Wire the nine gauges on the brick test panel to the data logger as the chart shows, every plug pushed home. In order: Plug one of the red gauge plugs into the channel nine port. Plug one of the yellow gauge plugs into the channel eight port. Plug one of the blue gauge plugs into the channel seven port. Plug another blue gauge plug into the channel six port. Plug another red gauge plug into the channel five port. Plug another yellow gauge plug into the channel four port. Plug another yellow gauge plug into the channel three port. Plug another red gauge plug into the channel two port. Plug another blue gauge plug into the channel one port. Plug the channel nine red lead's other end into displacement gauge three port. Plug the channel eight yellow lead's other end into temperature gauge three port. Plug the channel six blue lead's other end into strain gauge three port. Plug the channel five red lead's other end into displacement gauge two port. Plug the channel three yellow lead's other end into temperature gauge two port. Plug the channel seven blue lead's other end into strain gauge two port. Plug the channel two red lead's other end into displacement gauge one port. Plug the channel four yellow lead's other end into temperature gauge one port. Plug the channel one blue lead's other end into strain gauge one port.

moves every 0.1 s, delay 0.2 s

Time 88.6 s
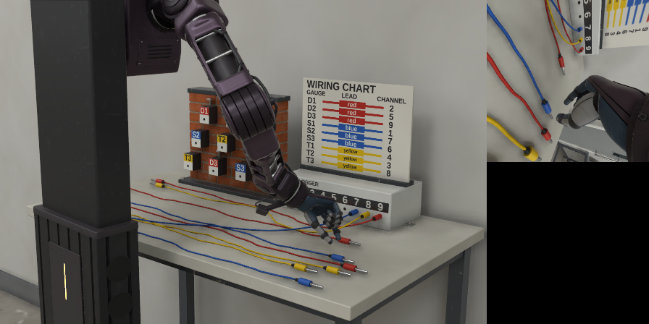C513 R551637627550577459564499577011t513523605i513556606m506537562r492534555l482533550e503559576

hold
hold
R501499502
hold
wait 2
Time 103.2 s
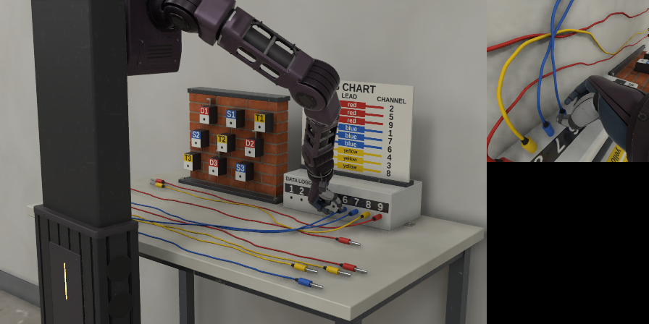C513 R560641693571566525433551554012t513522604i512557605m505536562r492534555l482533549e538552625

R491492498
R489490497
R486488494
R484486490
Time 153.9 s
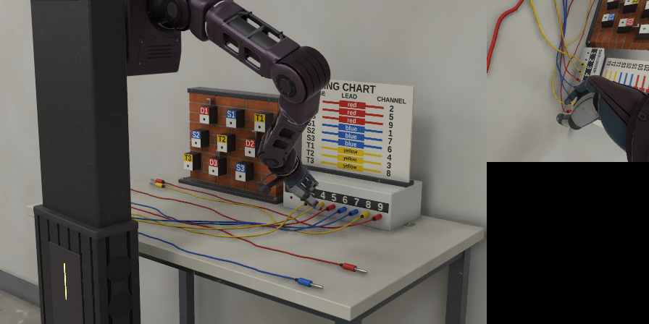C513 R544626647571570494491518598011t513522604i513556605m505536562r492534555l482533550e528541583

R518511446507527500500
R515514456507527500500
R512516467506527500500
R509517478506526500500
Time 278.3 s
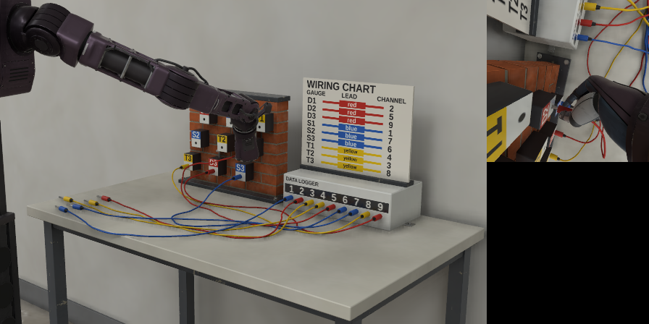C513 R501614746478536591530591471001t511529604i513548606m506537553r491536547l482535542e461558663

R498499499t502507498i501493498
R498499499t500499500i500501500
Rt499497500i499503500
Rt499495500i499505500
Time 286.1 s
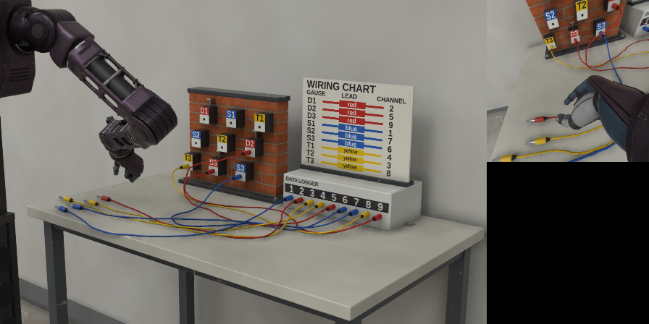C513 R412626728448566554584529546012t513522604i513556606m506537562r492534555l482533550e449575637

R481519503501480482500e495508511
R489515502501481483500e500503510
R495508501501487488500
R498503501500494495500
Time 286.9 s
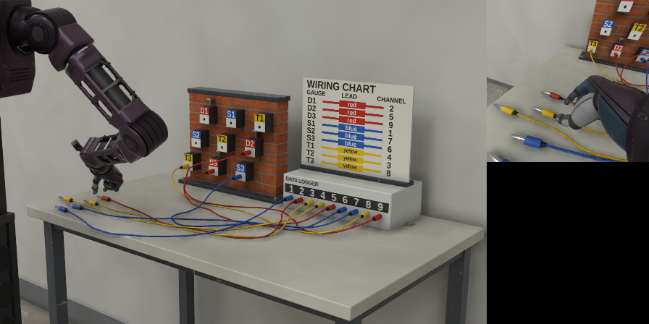C513 R399637729456582537564500577012t513522604i513556606m506537562r492534555l482533550e444582644

R500500501
hold
R500500501
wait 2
R490509509
R482517516
R480522517
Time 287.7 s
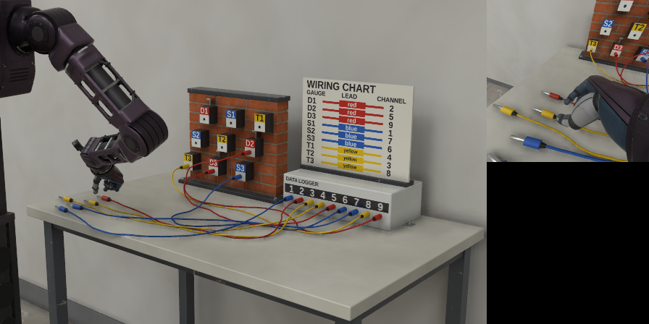C513 R399637729456582537564500576012t513522604i513556606m506537562r492534555l482533550e444581644

R486521512
R492517506
R497513502
R499508501
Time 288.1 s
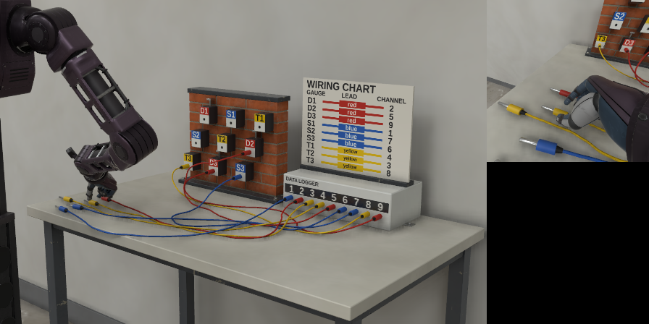C513 R393644734456582537564500577012t513522604i513556606m506537562r492534555l482533550e436588649

hold
R499500500
Rt500505500i501494500
hold
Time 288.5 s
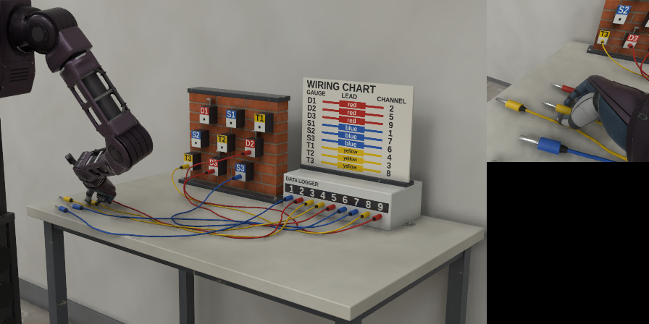C513 R393648735456582537564500577012t513522604i513556606m506537562r492534555l482533550e434589649

Ri501493500
Rt499504500i500494500
Rt500501500i500497499
Rt500506498i501493497r500500499
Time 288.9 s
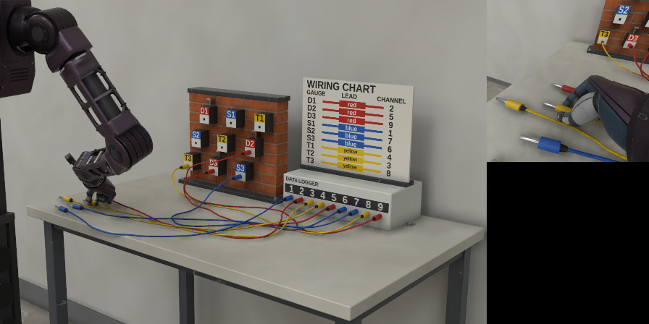C513 R393648735456582537564500577005t513526604i514550606m506537562r492534555l482533550e434589649

Rt501511496i502488495m500500497r500500497l501500498
Rt501514495i502487495
hold
Ri502487495m500500497r500500498l500500498
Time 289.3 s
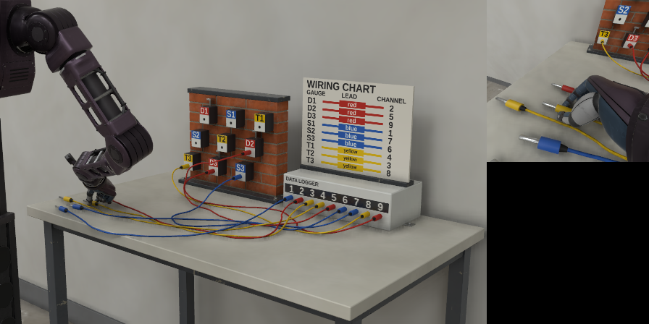C513 R393648735456582537564500576003t513527604i513548605m506537560r492534554l482533549e434589649

Rr500500498
Rm500500497r500500498l500500498
hold
Rm500500498r500500498l500501498
R499497501
R500492501t501513496m500500498r500500498l500501498
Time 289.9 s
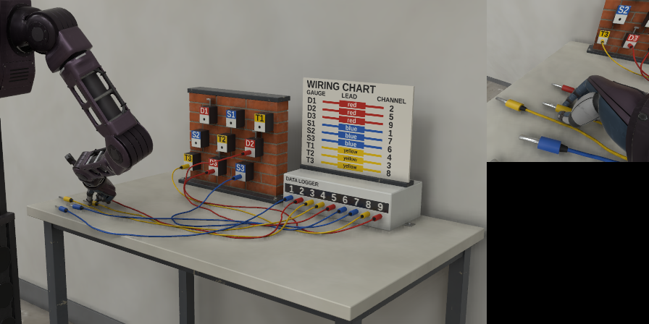C513 R393648735456582537564500576003t513527604i513548605m506537556r492534550l482533546e434589649

R504483501499504503500e510493500
R509475500499511510500e512491496
R517469501499517516500m500501498r499501499l500501499
R528464502499520519500
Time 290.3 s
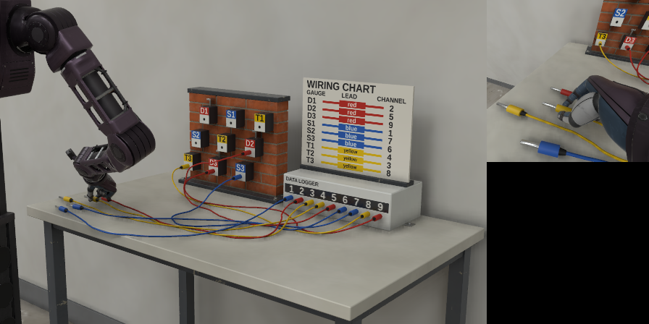C513 R394643735455581538567502574003t513527604i513548605m506537554r492534548l482534544e436588649

R538463503498521519500
R545465504498521518500
R550470506498521518500r500501499e526473494
R553474507499520518500e526471495
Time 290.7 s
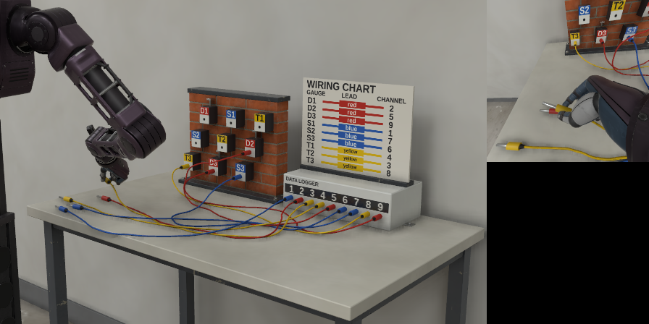C513 R405630736448570549581522554003t513527604i513548605m506538552r491535547l482535543e442583646

R554477508499520518500
R556480508499520518500
R556483509498521518500
R557485510498521518500
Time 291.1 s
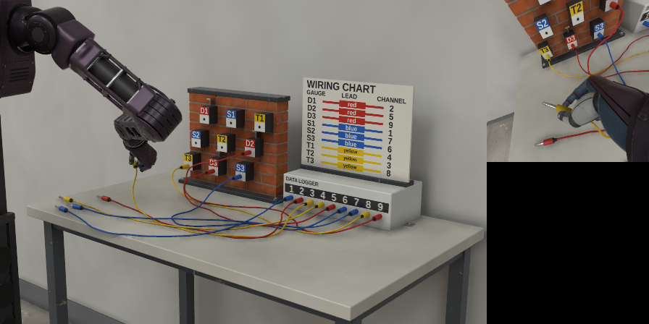C513 R426619740447559562585543531003t513527604i513548605m506538552r491536547l482535543e452573644

R556488512498521518500
R557491514499521518500e511485510
R554494515499520518500
R551496516498520518500
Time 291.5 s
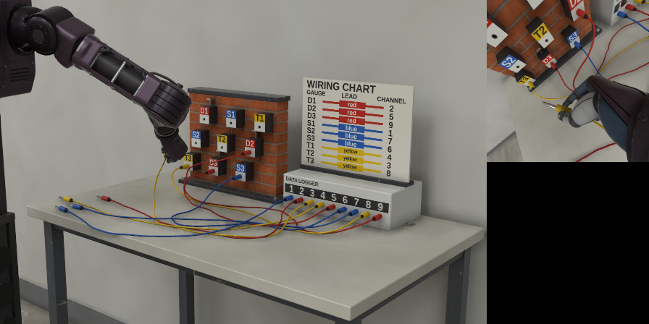C513 R448614745453548574576564506003t513527604i513548605m506538552r491536547l482535543e457565645

R543499517498521518500
R535503517498521518500
R524505515498521518500
R516505512499521518500
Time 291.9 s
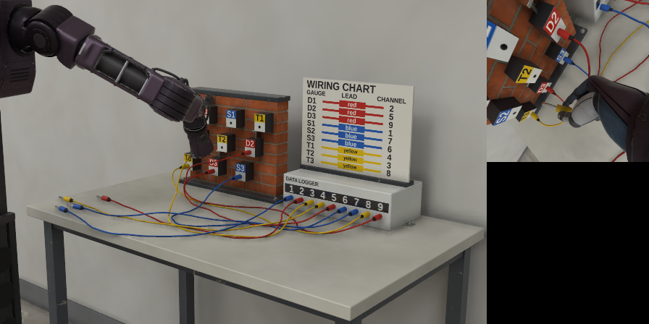C513 R467613752464540584557581486003t512527604i513548605m506538552r491536547l482535543e459563651

R508504508499517514500
R503502504499509508500
hold
hold
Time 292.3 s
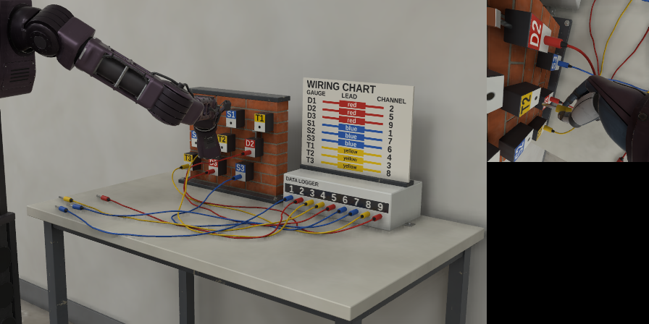C513 R474614756477535591534590473003t512527604i513548605m506538552r491536547l482535543e457566659

Rt502514495r500501500
hold
hold
hold
R498499499
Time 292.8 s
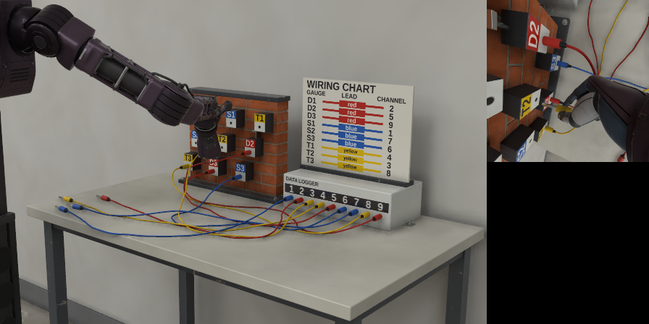C513 R474615756478535591532591473003t512528604i513548605m506538552r491536547l482535543e456567659

hold
hold
R499499500
hold
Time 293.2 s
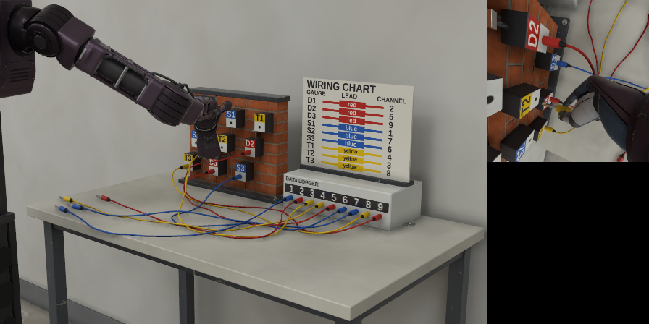C513 R474614756478535591533591473003t512528604i513549605m506538552r491536547l482535543e457567659

R499499500500501500500
R501499502500502501500
R502499503499503501500
R503499505499503501500
R503499505498503501500
R503499504
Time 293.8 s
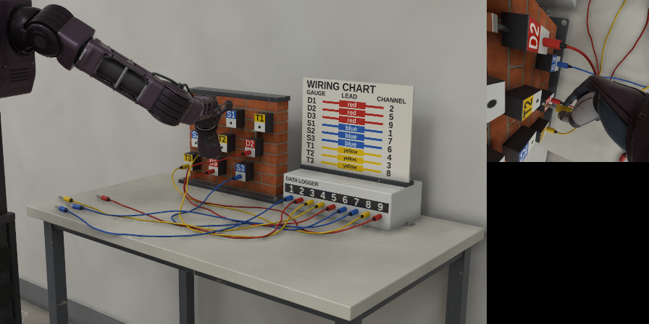C513 R475614757480536591531591471003t512528604i513549605m506538552r491536547l482535543e456567660

R502499503
R502499503
R501500503
R501499503
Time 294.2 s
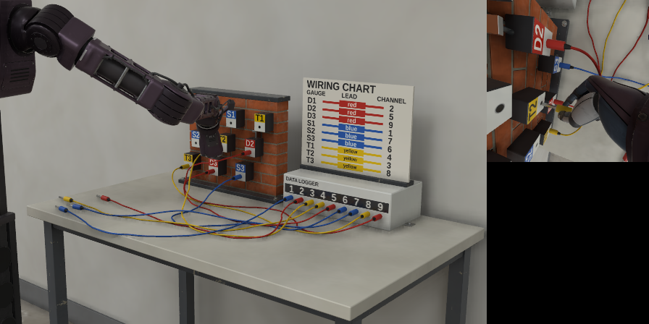C513 R476614759481537591529590469003t512528604i513549605m506538552r491536547l482535543e456567663

R501499503
R502499503
R502499503t503513496
hold
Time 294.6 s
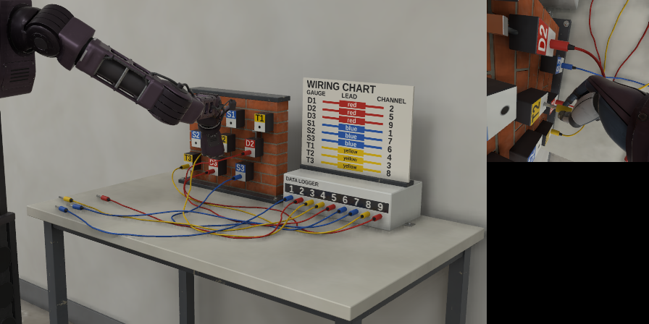C513 R477614760481537591529590469003t512528604i513549605m506538552r491536547l482535543e456567664

hold
hold
hold
hold
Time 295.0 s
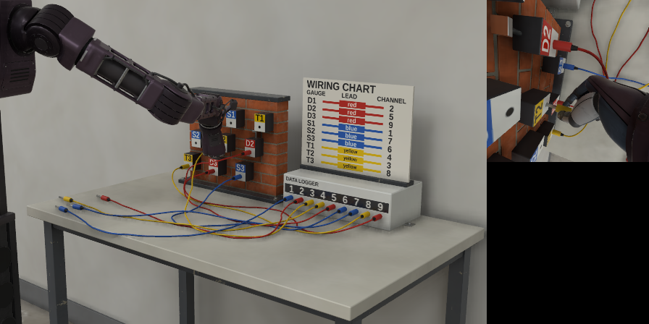C513 R478614761481537591530590469003t513528604i513549605m506538552r491536547l482535543e455567665

hold
R501499502t502517494i503484494m500499501
R502499504500501501500t503524490i504477489
R503499506t504525489i505476488
R504499507i504474487
R505499508t505524489
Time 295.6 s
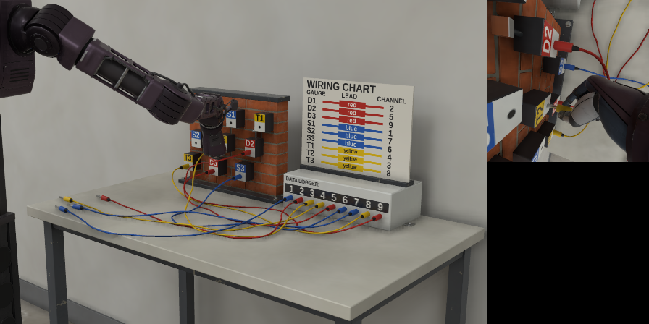C513 R478614761481537591529591469002t512529604i514549606m506537553r491536547l482535543e455567666

R505499508
hold
R502499505
hold
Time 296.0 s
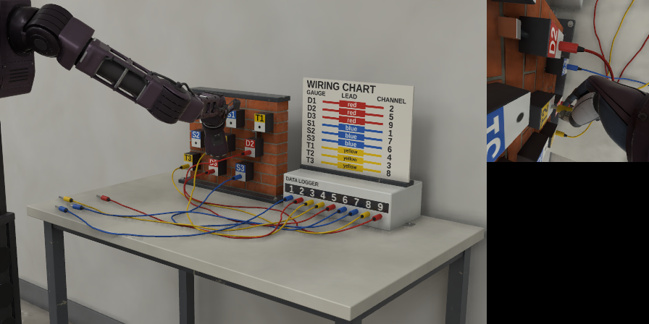C513 R479614763481537591528591469001t511529604i514549606m506537553r491536547l482535543e455567669

R501499504501500499500
hold
hold
hold
R499500501t503513496i502486495
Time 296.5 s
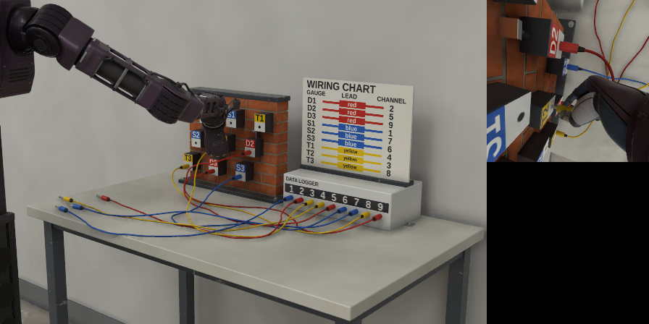C513 R479614763481537591529591469001t511529604i514549606m506537553r491536547l482535543e455567669

R497499499t500499500i500499500
R497499499t500498500i500502500
R498499499t500496500i500504500
Ri500504500
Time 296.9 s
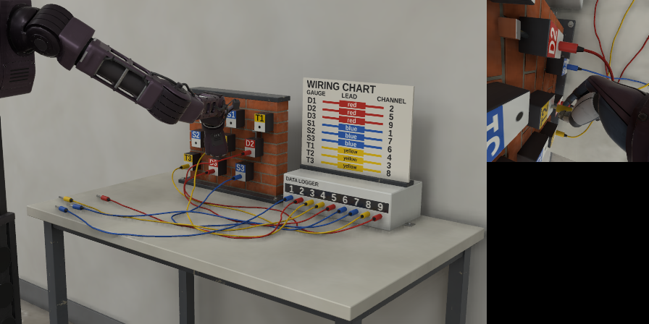C513 R479614763482537591529591469004t512528604i513550606m506537553r491536547l482535543e455567668

R498500498i500503500
R495501495501499499500m500500502r500499503l500499503
R491502492502498498500m500499506
R488502490502497498500m499499506r500498506l501498505
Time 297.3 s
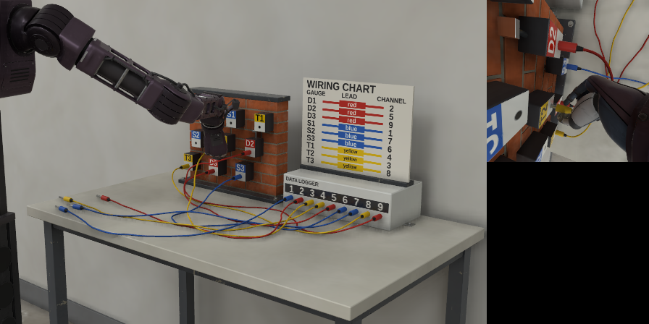C513 R479614762481537591529591470009t512525604i513554606m506537553r491536547l482535543e455567668

R488502489502497498500m499498504r500500503l500500503
R492501493t501500500m500500503r500500503
R496500497i499500499m500500502r500500502l500500501
Rl501499502
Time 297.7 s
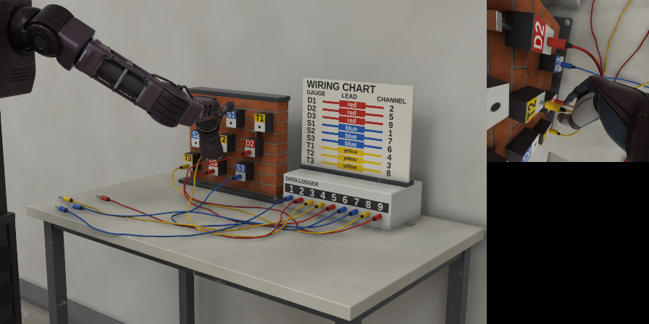C513 R475615758479535592532591473008t512524604i513555606m505536559r492535552l482534548e455568662

Rt500504501i500494500m500501502r500499502l501499502
Ri500496500
Rt500504500i501495500
Rt500506500i501494500
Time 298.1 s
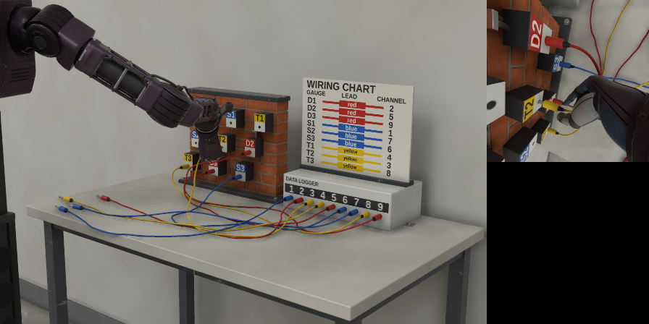C513 R475615758479534592532591473006t513526605i513552606m505536562r492534555l482533550e455568661

Rt500506500
Rt500500499i500494500
Rt500499499i500494499
Ri501494498
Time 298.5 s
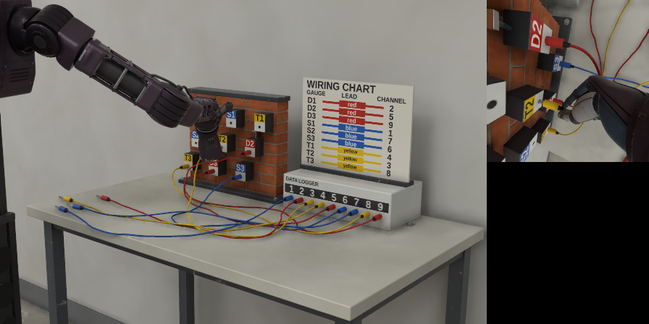C513 R475615758479534592532591473000t512530605i514546606m505537562r492534555l482533550e455568661

Rt501506499
Rt501512497i501492497m500500498r500500498l500500498
Rt501512497m500500497
R501498503t501511497i501491497r500500497
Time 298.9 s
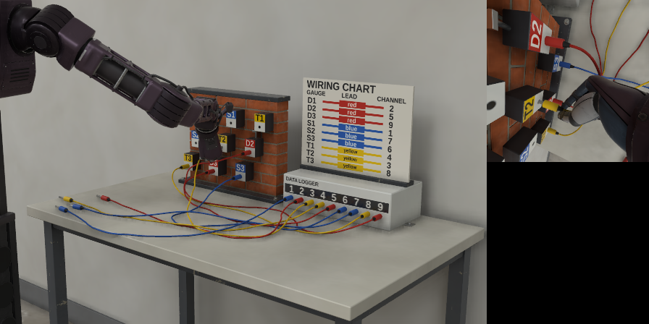C513 R475615758479534592532591473000t512529605i514543605m505537562r492534555l482533550e455568661

R503498505t501511497m500500497l501500498
R505498507t502512496i502489495r500500498
R506499508t503513495i503486494m500500497r500500498l501501498
R508498509t504515495i503485493r500500498l500500498
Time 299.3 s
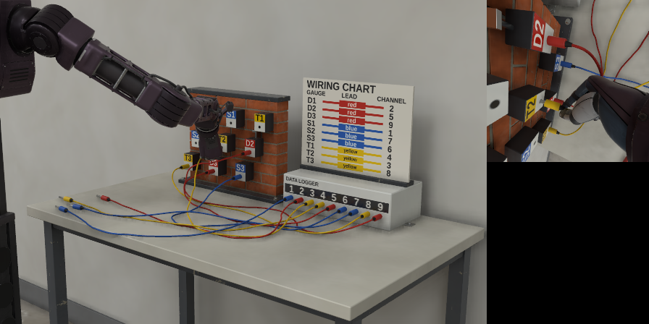C513 R475615759479534591532591473000t510532604i514544606m505537559r492534552l482533547e455568662

R509498510t504516494i503483492m500500497r500500498l500500498
R511498511t505517493i504482491r500500498l500500498
R512498513t505518493i504480491m500500498r500501498
R512498511i504481491m500500498l500501499
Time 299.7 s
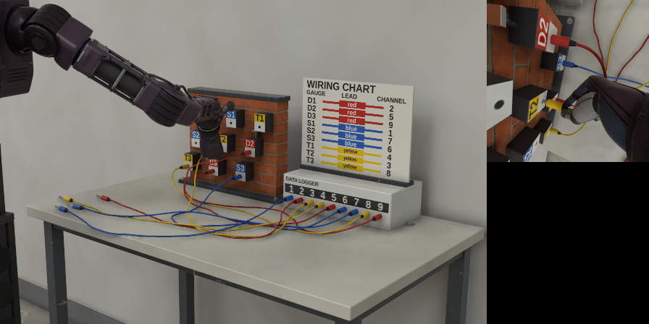C513 R476615760478535591532591473000t509534603i514543605m506537555r492534550l482533545e455568665

Rm500501498l500501499
hold
Rr500501499l500501499
hold
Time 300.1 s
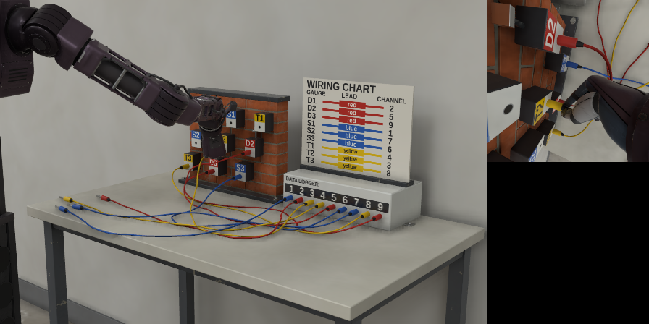C513 R477615762478535591532591473000t509534603i514542605m506538553r492535548l482534543e454568667

R504498503t505515494i503484492m500500501
R499499500t504505498i501495497m500499504r500499502l500500501e503497494
R496500499t503493501i499509500m500500505r500499506l501499504
R497500498t503489501i499513500m500499507r500499505l501498507
Rt502488501i498515501m500498504
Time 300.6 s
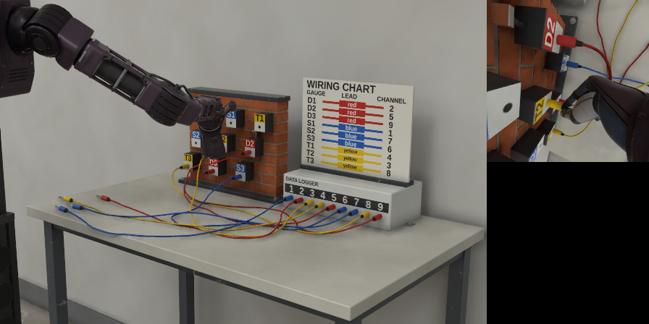C513 R477615762479535591532591473000t510533603i514543605m506537555r492535548l482535543e454568667

Rt501492500i499509500m500499503r500500502
Rt500497500i499502500m500500502
Rt500501500i500499500r500500502
Rt500501500
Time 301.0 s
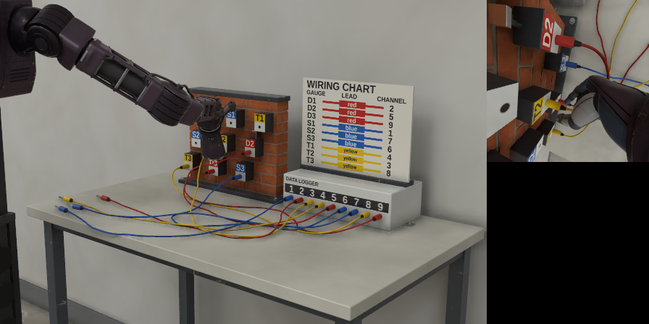C513 R477615762479534592532591473012t513522604i513557605m506536561r492534553l483533550e455568665

hold
R499498496
R500496493
R501494488
R501493484
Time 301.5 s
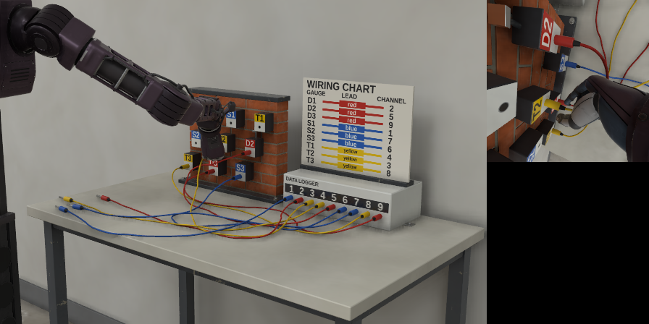C513 R477615761479534592532591473011t513523604i513556605m506536562r492534555l483533550e455568665

R497493479
R490493475501499498500
R478496472501491492500
R466497470502482485500
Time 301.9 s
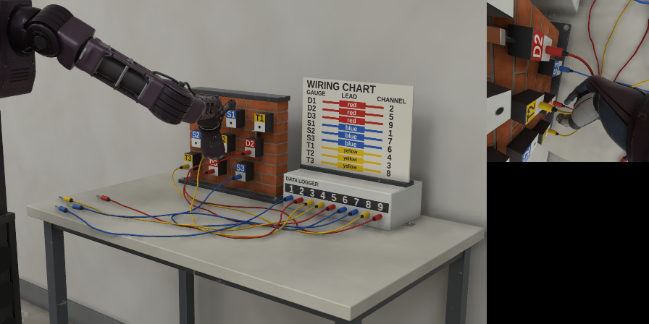C513 R477613755479534592532591473011t513523604i513556605m506536562r492534555l483533550e457566659

R452500470502476481500
R442503471503475480500
R435506473503474479500
R434508476503474479500
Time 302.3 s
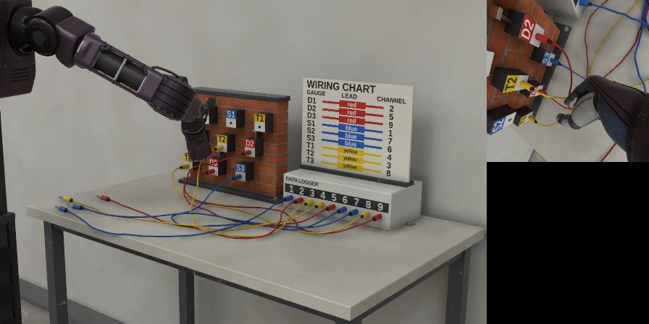C513 R463613743466537586554583486011t513523604i513556605m506536562r492534555l483533550e459561645

R433510479503475479500
R433512481503475480500e487515487
R433513482503475480500e485518491
R433515483503475479500e482522494
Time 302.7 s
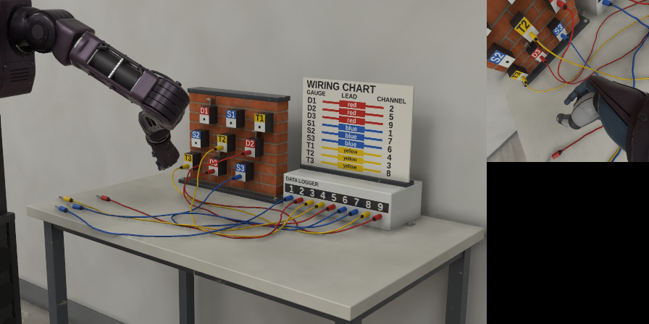C513 R437616732451546574576564511011t513523604i513556605m506536562r492534555l483533550e457563635

R434518485503475479500
R435520486503475479500
R442521488503475479500
R450521491502475479500
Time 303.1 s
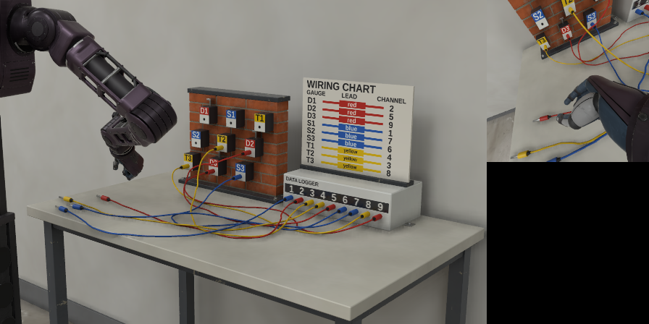C513 R412623725443558559582540540011t513523604i513556605m506536562r492534555l483533550e450571633

R462522494502475480500
R471522496503475480500
R482519498503476480500e501504512
R490515500503477480500
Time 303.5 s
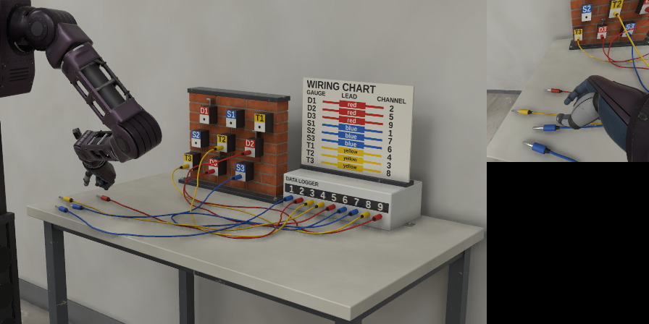C513 R394631720444571542572516567011t513523604i513556605m506536562r492534555l483533550e442580633

R496509501501484486500
hold
hold
hold
